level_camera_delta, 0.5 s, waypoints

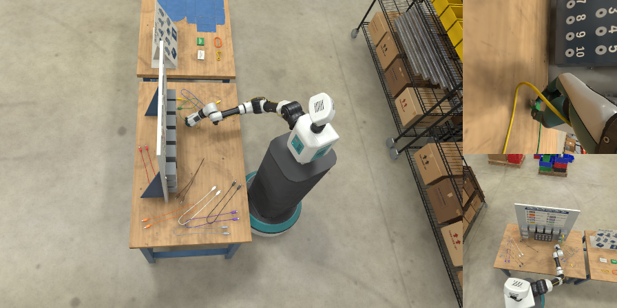R -68 1944 1222, -49 79 38, -62 0 -79, 3, tips 15 31 124, 16 56 126, 7 43 66, -9 40 59, -21 40 53. Base. Camera 1968, 11 88 45, 99 -12 0

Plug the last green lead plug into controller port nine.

R516463438500500500497t502514495i502485494m500501496r500501498l500502498 B500500500
